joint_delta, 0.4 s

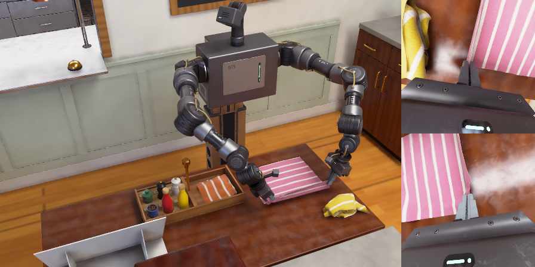R joints 91 20 -125 74 -25 28 -111, 609 -80 47, -4 57 -82, 100 0 -4, 2. L joints 91 23 -116 71 -55 22 52, 614 191 45, -5 -29 -96, -100 0 5, 2. Torso joints 765. Base. Camera 1726 -731 1272, -78 25 -57, 33 94 -4

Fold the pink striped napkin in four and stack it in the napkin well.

R473469490413508545480502 L478463483413510533465502 B500500500
